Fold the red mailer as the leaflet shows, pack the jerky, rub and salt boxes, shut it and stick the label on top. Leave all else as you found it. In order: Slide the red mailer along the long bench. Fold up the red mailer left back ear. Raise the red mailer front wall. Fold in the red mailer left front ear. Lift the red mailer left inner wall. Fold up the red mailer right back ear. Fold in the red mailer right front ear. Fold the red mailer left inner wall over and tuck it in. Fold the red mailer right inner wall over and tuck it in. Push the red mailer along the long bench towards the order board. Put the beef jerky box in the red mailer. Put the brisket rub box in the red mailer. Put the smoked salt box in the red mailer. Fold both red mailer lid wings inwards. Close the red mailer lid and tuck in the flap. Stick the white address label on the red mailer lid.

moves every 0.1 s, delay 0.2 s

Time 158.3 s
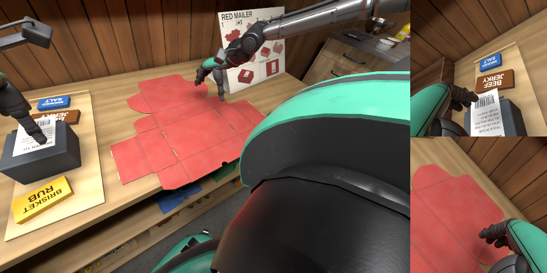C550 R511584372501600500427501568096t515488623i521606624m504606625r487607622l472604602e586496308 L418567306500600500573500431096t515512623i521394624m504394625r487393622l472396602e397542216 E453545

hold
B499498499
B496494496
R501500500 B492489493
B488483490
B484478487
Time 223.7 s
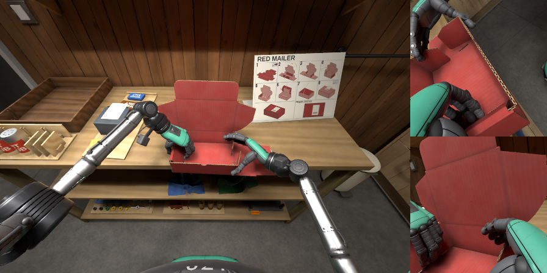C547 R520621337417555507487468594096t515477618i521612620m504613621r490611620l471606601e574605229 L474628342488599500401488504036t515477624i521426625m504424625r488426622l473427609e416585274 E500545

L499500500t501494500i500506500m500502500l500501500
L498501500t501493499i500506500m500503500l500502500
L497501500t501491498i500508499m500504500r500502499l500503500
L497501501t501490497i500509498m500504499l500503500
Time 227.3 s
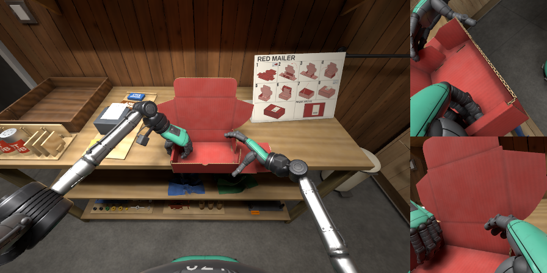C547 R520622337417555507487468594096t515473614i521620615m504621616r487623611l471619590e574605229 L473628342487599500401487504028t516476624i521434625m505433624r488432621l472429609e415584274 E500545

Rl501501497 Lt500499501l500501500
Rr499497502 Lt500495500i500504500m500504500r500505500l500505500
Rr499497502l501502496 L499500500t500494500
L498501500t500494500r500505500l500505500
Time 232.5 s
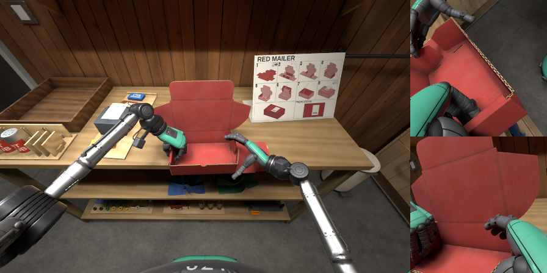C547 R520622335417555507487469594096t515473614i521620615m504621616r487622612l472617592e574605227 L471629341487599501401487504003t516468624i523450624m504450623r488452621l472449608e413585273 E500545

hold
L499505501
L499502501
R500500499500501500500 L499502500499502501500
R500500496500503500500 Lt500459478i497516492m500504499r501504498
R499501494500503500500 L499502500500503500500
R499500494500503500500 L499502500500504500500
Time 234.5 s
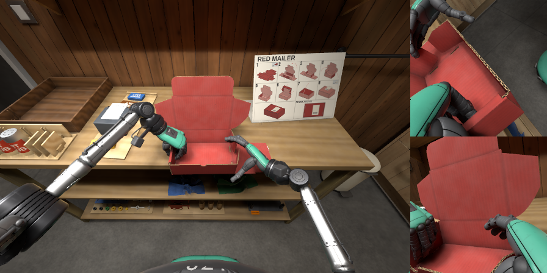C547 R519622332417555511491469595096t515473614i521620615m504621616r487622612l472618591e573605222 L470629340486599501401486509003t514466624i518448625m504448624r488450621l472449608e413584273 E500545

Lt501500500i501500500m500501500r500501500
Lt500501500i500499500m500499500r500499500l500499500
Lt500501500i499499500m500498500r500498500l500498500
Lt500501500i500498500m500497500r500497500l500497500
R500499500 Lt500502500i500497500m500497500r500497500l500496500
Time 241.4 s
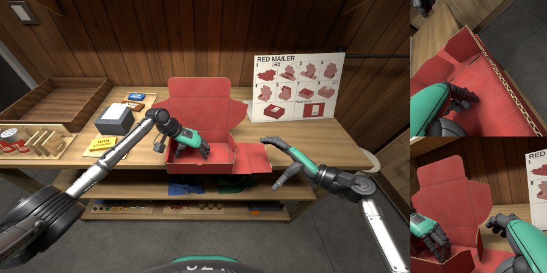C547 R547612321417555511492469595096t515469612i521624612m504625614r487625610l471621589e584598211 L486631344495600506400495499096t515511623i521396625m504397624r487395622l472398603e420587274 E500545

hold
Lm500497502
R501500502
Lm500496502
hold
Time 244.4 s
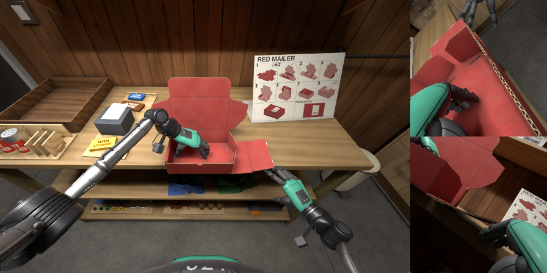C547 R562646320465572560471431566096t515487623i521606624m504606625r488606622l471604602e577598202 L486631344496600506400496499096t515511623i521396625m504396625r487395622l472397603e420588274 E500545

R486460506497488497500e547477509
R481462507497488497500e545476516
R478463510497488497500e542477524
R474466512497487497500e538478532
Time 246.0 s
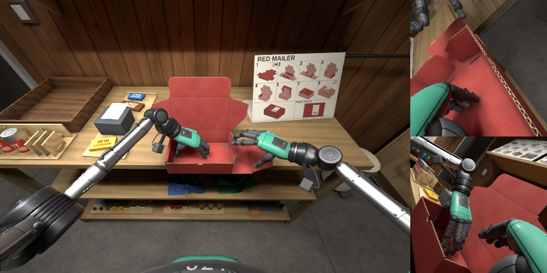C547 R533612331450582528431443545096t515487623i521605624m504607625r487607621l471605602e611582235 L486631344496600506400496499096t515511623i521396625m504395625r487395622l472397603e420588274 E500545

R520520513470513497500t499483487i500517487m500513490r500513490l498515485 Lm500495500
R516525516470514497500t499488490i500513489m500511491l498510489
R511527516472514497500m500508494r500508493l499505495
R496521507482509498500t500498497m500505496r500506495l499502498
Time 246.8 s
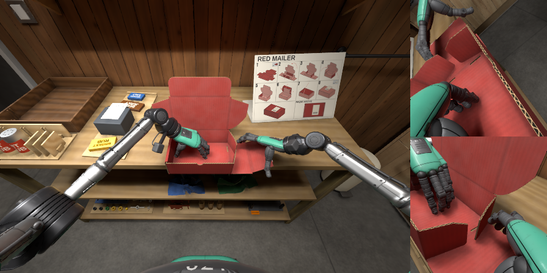C547 R540629336456588481450493587096t515464606i521630607m504630608r487631605l469625583e611577250 L486631344496600506400496499096t515511623i521396625m504395625r487395622l472397603e420588273 E500545

R469500505500506500500
R470501511499506500500l500501499 Lm500495500
R473501515499506500500
R484501512500505500500
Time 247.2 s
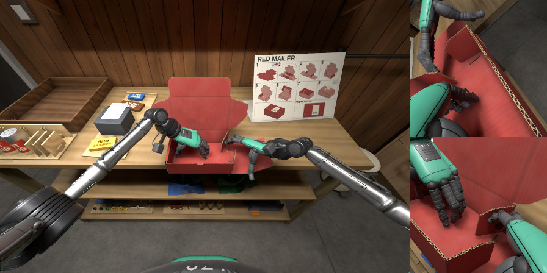C547 R526628335455588485458494590096t515464606i521630607m504631608r487631604l469624584e607581252 L486631344496600506400496499096t515511623i521396625m504395625r487395622l472397603e420588274 E500545

hold
hold
R501500501
hold
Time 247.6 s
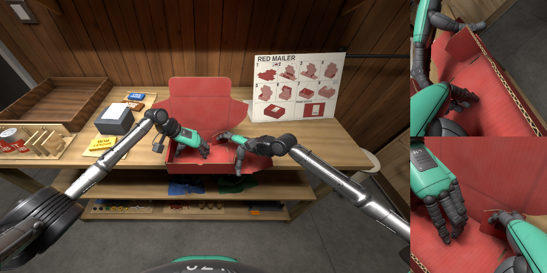C547 R519629339454588488464494593096t515464606i521630607m504630608r487631604l469625583e601585256 L486631344496600506400496499096t515511623i521396625m504395625r487395622l472397603e420588274 E500545

hold
R508500496500497500500
R522500488500494500500
R532500488501493500500 Lm500496501
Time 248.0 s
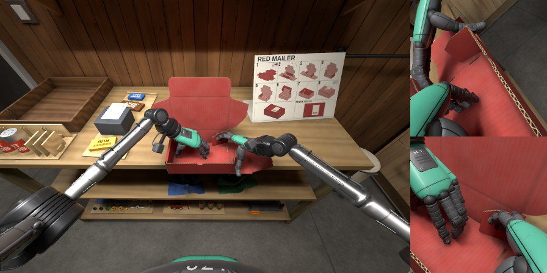C547 R519629339454588488464494593096t515464606i521630607m504630609r487631604l469625583e601585256 L486631344496600506400496499096t515511623i521396625m504395625r487395622l472397603e420588274 E500545

R536500493501493501500
R536501497500493500500
R534501500499495499500
R524499491496499498500
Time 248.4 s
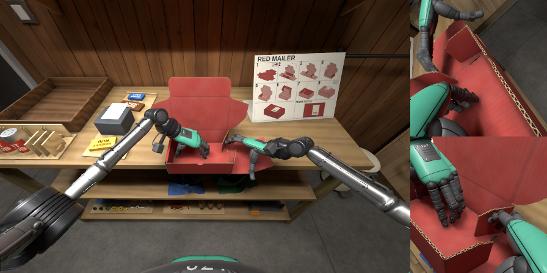C547 R530628334455588485455493589096t515464606i521630607m504630608r487631604l469625583e609579251 L486631344496600506400496499096t515511623i521396625m504396625r487395622l472397603e420588274 E500545

R511497476494503496500
R502496466494505495500
R500496464493505495500
R500497474495504496500
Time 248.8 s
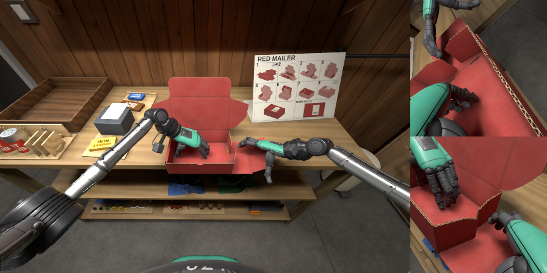C547 R541628329459589480453498588096t515464606i521630607m504630608r487631604l469625583e615572246 L486631344496600506400496499096t515511623i521396625m504396625r487395622l472397603e420588273 E500545

R500499489
hold
R500500502499500500500
hold
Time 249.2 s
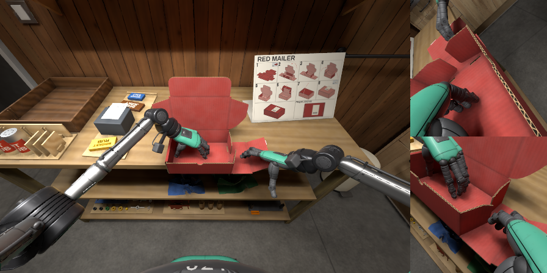C547 R541626317463590477459506591096t515464606i521630607m504630608r487631604l469625583e620565242 L486631344496600506400496499096t515511623i521396625m504395625r487395622l472397603e420588274 E500545

hold
R494500503499500500500
R483499506
R476499507498501499500 Lm500496500
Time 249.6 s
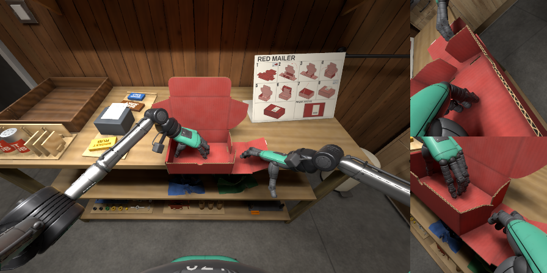C547 R541626318463590477459507591096t515464606i521630607m504630608r487631604l469625583e620565242 L486631344496600506400496499096t515511623i521396625m504395625r487395622l472397603e420588274 E500545

R474498505497501498500
R474498501497501499500
R475498496497501499500
R476498491497501498500
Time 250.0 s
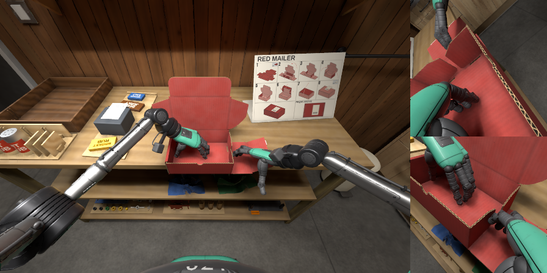C547 R532625319464590474460510591096t515464606i521630607m504630608r487631604l469625583e615573246 L486631344496600506400496499096t515511623i521396625m504395625r487395622l472397603e420588274 E500545

R477498488496501498500
R484499490497501499500
hold
R499500500499500500500
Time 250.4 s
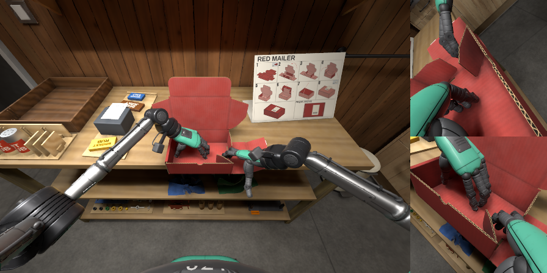C547 R521624316465589470462516591096t515464606i521630607m504630608r487631604l469625583e610578250 L486631344496600506400496499096t515511623i521396625m504396625r487395622l472397603e420588274 E500545

Ri501499500
hold
R500500499
R499500495
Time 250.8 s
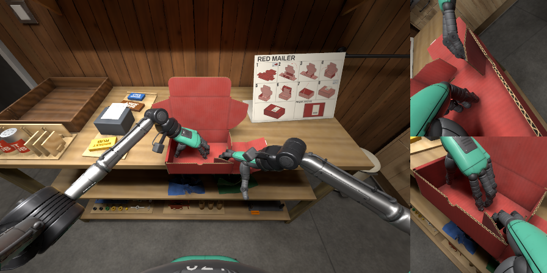C547 R519624314465589469463517591096t515464606i521630607m504630608r487631604l469625583e609579250 L486631344496600506400496499096t515511623i521396625m504396625r487395622l472397603e420588274 E500545

R499500495i501499501
hold
R508501507501499501500
R520503517503499502500i500499501
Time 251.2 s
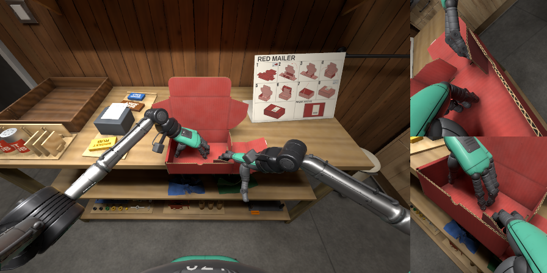C547 R519624313465589469463517591096t515464606i521630606m504630608r487631604l469625583e609579249 L486631344496600506400496499096t515511623i521396625m504395625r487395622l472397603e420588274 E500545

R529503519504499502500
R534503513505498502500
R536501503505498502500i500501500 Lm499496501
R534497492503499501500i500501500
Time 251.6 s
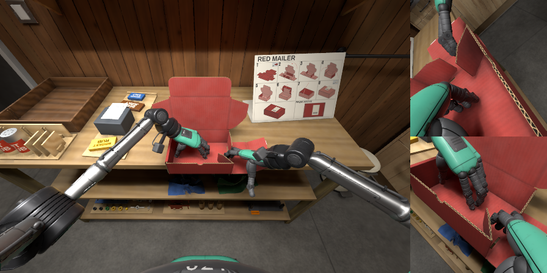C547 R526625318464589472461513591096t515464606i521629607m504630608r487631604l469625583e612576248 L486631344496600506400496499096t515511623i521396625m504395625r487395622l472397603e420588273 E500545

R524496490502499501500
R511498496
hold
Lm500496501
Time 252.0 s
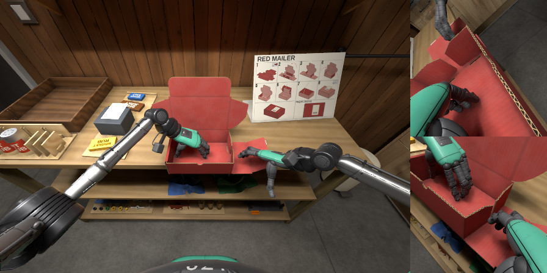C547 R540624316463590477459507591096t515464606i521630607m504630608r487631604l469625583e620564242 L486631344496600506400496499096t515511623i521396625m503396625r487395622l472397603e420588274 E500545

Lm500496501
hold
Re496509496
R500501501e491520490 Lm500495500
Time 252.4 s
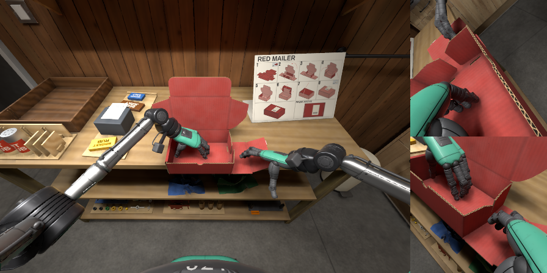C547 R540624316463590476459507591096t515464606i521630607m504630608r487631604l469625583e621564241 L486631344496600506400496499096t515511623i521396625m504396626r487395622l472397603e420588274 E500545

Re487526487
Re484529487
Re481531486
Re477532487
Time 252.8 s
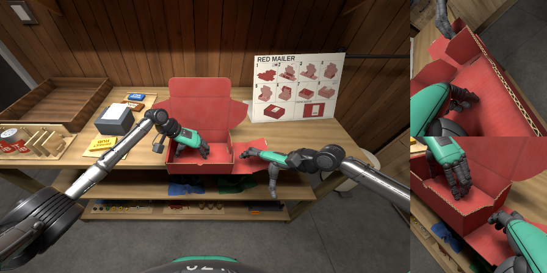C547 R540624316462590476459507591096t515464606i521630607m504630608r487631604l469625583e618571238 L486631344496600506400496499096t515511623i521396625m504395626r487395622l472397603e420588274 E500545

R501500501e473532487
Re470531489
Re467530491 Lm500496500
Re465528493
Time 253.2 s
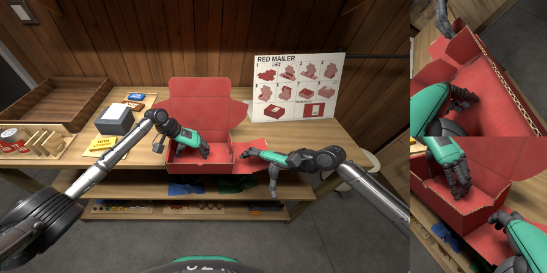C547 R540624316462590476459507591096t515464606i521630607m504630608r487631604l469625583e608585232 L486631344496600506400496499096t515511623i521396625m504395625r487395622l472397603e420588274 E500545

Re473519495
hold
hold
R501501501
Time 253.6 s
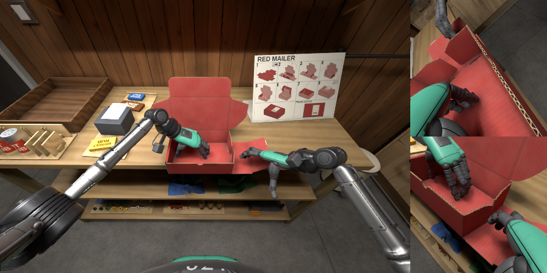C547 R540624316462590476459507591096t515464606i521630607m504630608r487631604l469625583e594596228 L486631344496600506400496499096t515511623i521396625m504395625r487395622l472397603e420588274 E500545

hold
R501500500501500500500t500502502i500497503m500498502r500498502l501498502
R507502489510499502500t500507507i500491507m500493506r500492506l502494507
R516506476521498505500t500512510i500486511m500488510r500488510l502490510
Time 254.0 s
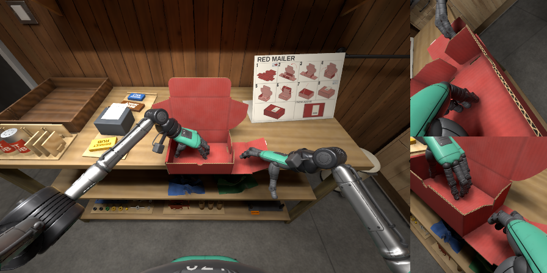C547 R540624316463590476459507591096t515464606i521630607m504630608r487631604l469625583e594596228 L486631344496600506400496499096t515511623i521396625m504395625r487395622l472397603e420588274 E500545

R522511469527498505500t500511508i500486510m500488509r500488509l502492509e489487425 Lm500496501
R524516469528499504500t500508506i500487509m500488509r500488508l501491508e480484430
R525525473526500504500t500505503i500489506m500488507r500488508l501491508e473486445 Lm500496501
R527534479524501502500t500504502i500492504m500490506r500490506l500490508e466494462
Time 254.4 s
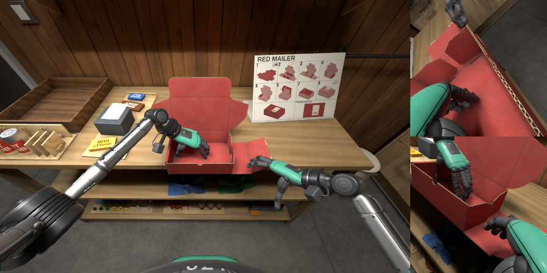C547 R546627308458591499457481588096t515474615i521618618m504620617r487620613l471616593e592593207 L486631344496600506400496499096t515511623i521396625m504396625r487395622l472397603e420588274 E500545

R528536491524502500500t500504502m500494503r500496503l500495504
R527534504524502499500t500505503m500497502r500497501l500496502
R524528519522503498500t500508504l500499501e482520520
R520523530519503496500t500503501i500495502m500497501e493519530
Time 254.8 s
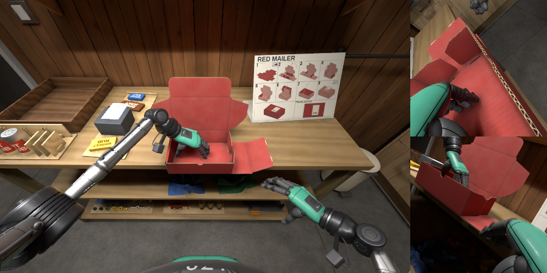C547 R557639300456583533458448575096t515480619i521607624m504608625r487608621l472606601e579591190 L486631344496600506400496499096t515511623i521396625m504395625r487395622l472397603e420588274 E500545

R511514532512502497500t500498499i499500500m500499500l500502499e497516529
R498504529t500503502l500499500
R491499525t500514504i500495501m500497500l500499500
R490497523500500499500t500503502i501501500m500501500
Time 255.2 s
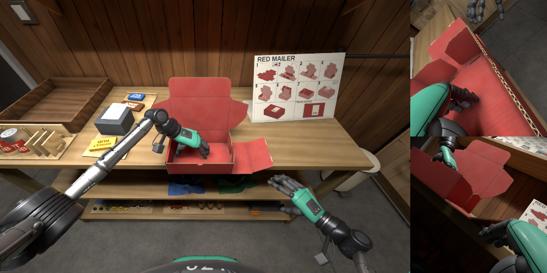C547 R565648312459572556459431559096t515485621i521604625m504605626r487607621l472605602e573599201 L486631344496600506400496499096t515511623i521396625m504396625r487395622l472397603e420588274 E500545

R493491517499498498500t500499500l500499501
R496483509498496498500e509499504
R497478505497494498500i500504499
R497478505497493498500l500501500
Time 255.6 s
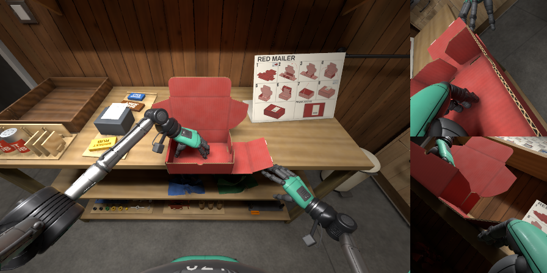C547 R561646321459572556457431559096t515489623i521602625m504605626r487607621l472604602e574601207 L486631344496600506400496499096t515511623i521396625m504395625r487395622l472397603e420588274 E500545

R496478506497492498500
R494478507497491498500m500501499
R493479507498491497500
R492479507498490498500
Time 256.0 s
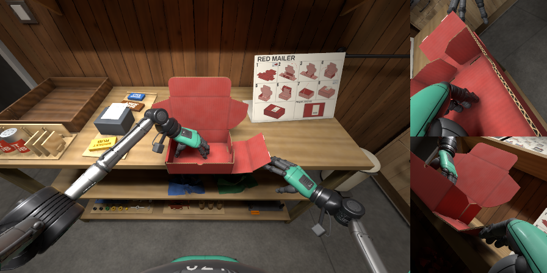C547 R559637323457576548449435557096t515488623i521605624m504606626r487607621l472604603e581599209 L486631344496600506400496499096t515511623i521396625m504396625r487395622l472397603e420588274 E500545

R487477510498489498500
R482476514498487498500i500503499
R477477515498486498500
R475478515498486498500i500504499
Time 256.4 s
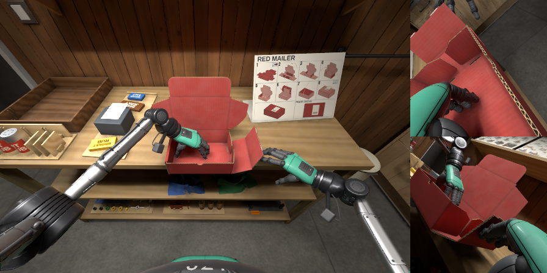C547 R555627326453579539439439550096t515488623i521604625m504607625r487607621l472603603e590597216 L486631344496600506400496499096t515511623i521396625m504396625r487395622l472397603e420588274 E500545

R472482515499487498500i501503499 Lm500495500
R470486514499488499500
R468490512499490499500
R467494510500493500500
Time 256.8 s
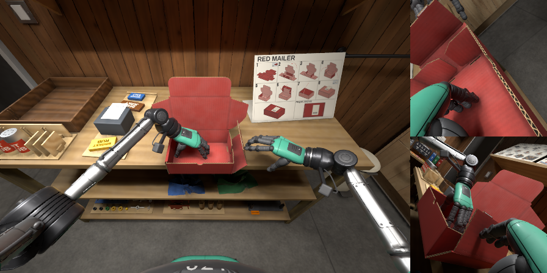C547 R544618331449582527428442538096t515488623i521606624m504607625r487607621l472603603e595596231 L486631344496600506400496499096t515511623i521396625m504396625r487395622l472397603e420588274 E500545

R477498506500496500500
hold
Lm500496500
R501500501i500499500
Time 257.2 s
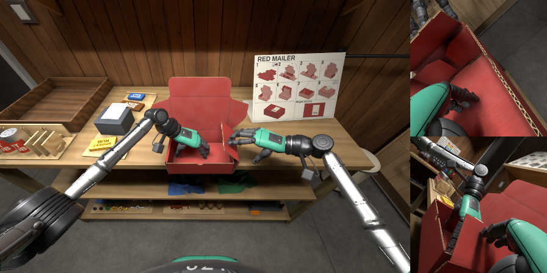C547 R531615335447582520423443529096t515488623i521607624m504607625r487607621l472603603e592596241 L486631344496600506400496499096t515511623i521396625m504395625r487395622l472397603e420588273 E500545

hold
R499501502500499500500t500502500i500497501m500498500r500496500l500497501
R493500505500495500500t500508502i500491502m500492501r500491500l500493504
R487500508500491500500t500510502i500490502m500489501r500487500l500490505
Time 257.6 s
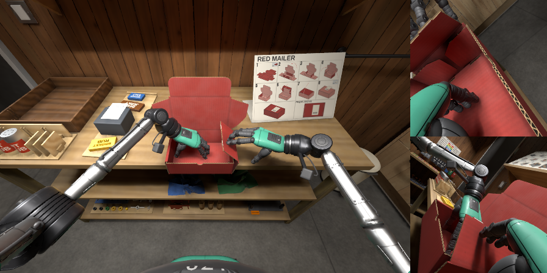C547 R531615335446582520423443529096t515488623i521607624m504607625r487607621l472603603e592596241 L486631344496600506400496499096t515511623i521396625m504395625r487395622l472397603e420588274 E500545

R485501509500489499500t500512501i500491501m500487500r500487500l500489504
R484503509500488497500t500512500i500490500m500489500r500487500 Lm500496501
R485506510499488495500t500509500i500488500m500489500r500494500l500496501
R486508510499488494500t500503499i500489500m500495500r500495500l500498500
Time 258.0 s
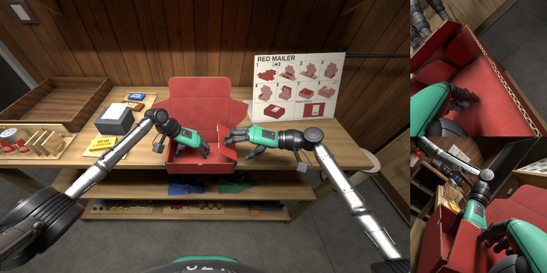C547 R526615337445582514420443520084t515498625i521598625m504596626r487594621l472592608e590596249 L486631344496600506400496499096t515511623i521396625m504395625r487395622l472397603e420588274 E500545

R485509509499488492500t500503500i500495500m500495500 Lm500497501
R486509509499489492500t500503500i500498500m500497500
R492506506499493495500t500504500i500498500m500498500
Rt500513500i500493500m500496500
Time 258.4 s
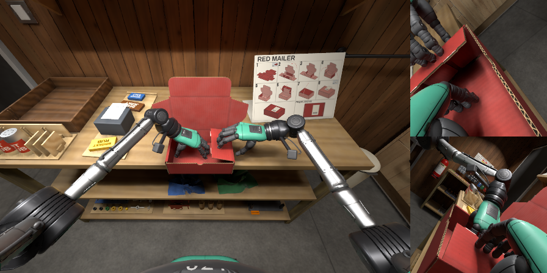C547 R519618340451587503413451505065t515506624i521585625m504587625r488586621l473587609e585593262 L486631344496600506400496499096t515511623i521396625m504396625r487395622l472397603e420588274 E500545

R500501501t500509500i500494500m500497500r500494500l500495500 Lm500496501
Rt500507500i500496500r500493500l500494500
Rm500498500
R498503501500500495500t500506500i500497500m500497500r500496500l500497500
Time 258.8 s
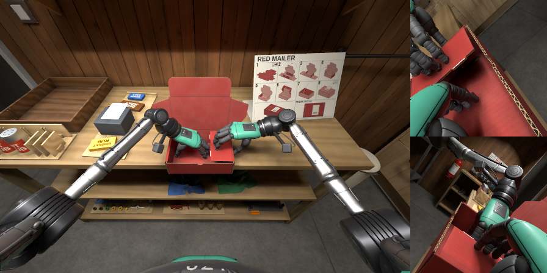C547 R518619341455589499411455499058t515510625i521581625m504584625r488584621l473585609e583591266 L486631344496600506400496499096t515511623i521396625m504396625r487395622l472397603e420588274 E500545

R497512501500500480500
R497521501500500467500
R498525501500501461500t500507500i500496500m500497500r500498500l500497500
R499522501500501465500t500505499i500495500m500496500r500497500l500496500
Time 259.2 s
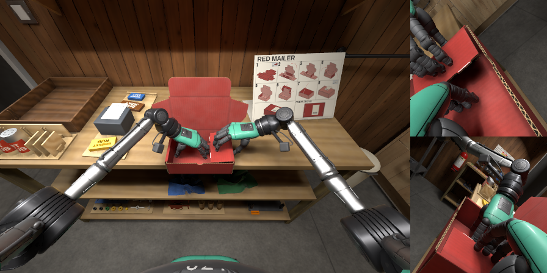C547 R517622341467594499406467499054t515512625i521580625m504582625r488577621l473580609e584590268 L486631344496600506400496499096t515511623i521396625m504396626r487395622l472397603e420588274 E500545

R500512502500501481500t500505499m500495500r500496500l500496500
Rt500505499i500495500m500495500r500495500l500496500
Rt500505499i500495499r500495500l500496500 Lm500497500
Rt500505499i500495499m500496499l500496500
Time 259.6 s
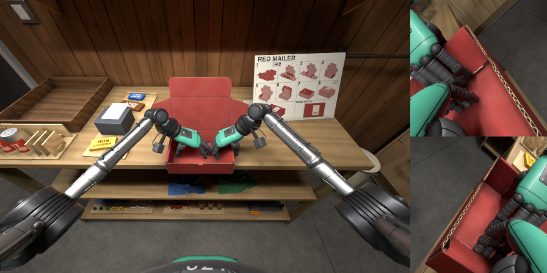C547 R519630341512599499401512500043t515518624i521576625m504578625r488574621l473576609e582585276 L486631344496600506400496499096t515511623i521396625m504395625r487395622l472397603e420588274 E500545

Rt500506499i500494499m500496499r500499500l500497500
Rt500507499r500499500l500498500
R501500501t500508499i500495500m500497500r500499500l500498500
R503501501t501510499i499495500r500498500
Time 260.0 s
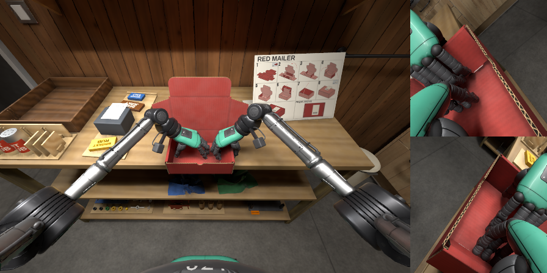C547 R519630341512599500401512500037t515521624i521572625m504573625r488571622l472571609e582585276 L486631344496600506400496499096t515511623i521396625m504396625r487395622l472397603e420588274 E500545

R503501501t501511498i499494499m500497500l500498500
R503501501t501512498i499492498m500495499r500498500l500498500
R502501501500499499500t500512497i500491498m500495499l500497500
Rt500512497m500495499r500498499
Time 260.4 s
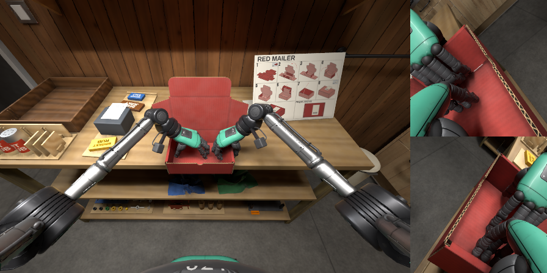C547 R520630341512599500401512500030t516525624i521570625m504571625r488570622l472569609e582585275 L486631344496600506400496499096t515511623i521396625m504395625r487395622l472397603e420588274 E500545

R499501501500500500500t500512497i500492498m500496499r500498499l500498500
Rt500514496i500491498m500496499
Rt501515496i500491498m500496499l500498500
Rt501517495i500490498m500495499
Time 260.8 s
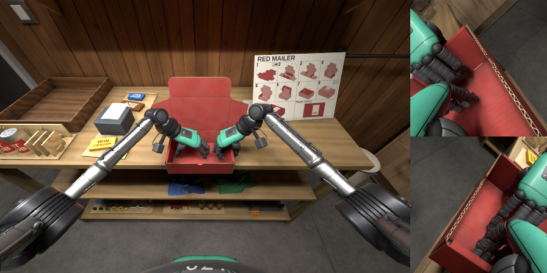C547 R520630341512599500401512500025t516527623i521567625m504567624r488567621l472566609e582585275 L486631344496600506400496499096t515511623i521396625m504395625r487395622l472397603e420588274 E500545

Rt501518495r500499500
R501500500500500502500t501520494i500489497
R503498501500500511500t501522493i499489497m500494498l500499500
R505495501500500519500t501522493i499488497m500494498r500499500
R506494501500500521500t502523492i499487496m500494498l500498500 Lm500496501
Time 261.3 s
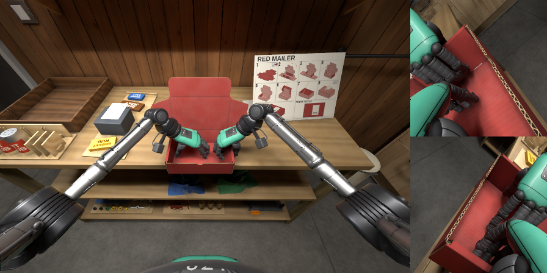C547 R520630341511599500401511500023t515528623i521566625m504566625r488566621l472565609e583585275 L486631344496600506400496499096t515511623i521396625m504395625r487395622l472397603e420588274 E500545

R506493501500500521500t502524492i500486496m500493498r500499500
R506492501500500521500t502525491i500485495m500492498r500498500l500498500 Lm500496501
R506493501500500521500t502526490i500485495l500498500
R506494501500500521500t503527490i499484495m501492498r500498500l501497499 Lm500499501
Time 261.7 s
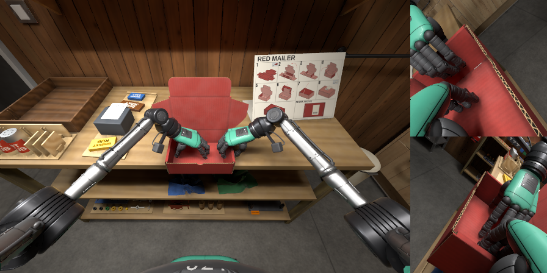C547 R521628341482598500402482500018t515531623i521564625m504564624r488565621l472563609e585588269 L486631344496600506400496499096t515511623i521396625m504395625r487395622l472397603e420588273 E500545

R506495501500500519500t503528489m501492497r500498500
R504496501500500511500t504530488i499484495m501492497r500498500l501496499 Lm501503502
R502497501500500504500t504531487i499484494m500492497r500497499l501496499 Lm501505502
R500497501t504532486i499483494 Lm501506502
